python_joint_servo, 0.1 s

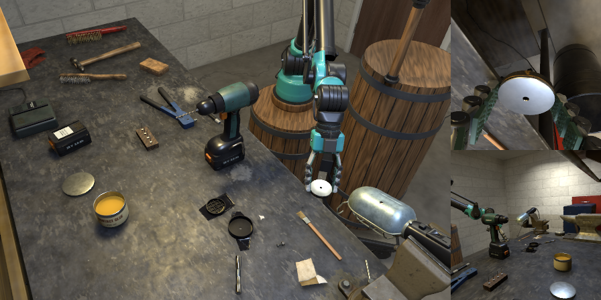R joints -101 17 122 0 65 0, 83 624 21, -8 42 -91, -98 -18 0, 62. Camera 197 1371 829, 16 -70 -69, -97 -23 1
arm.servo_j([-1.761, 0.303, 2.136, -0.004, 1.132, 0.007])
arm.gripper.move(0.062)

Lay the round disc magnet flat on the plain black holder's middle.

arm.servo_j([-1.760, 0.295, 2.120, -0.003, 1.132, 0.007])
arm.gripper.move(0.053)
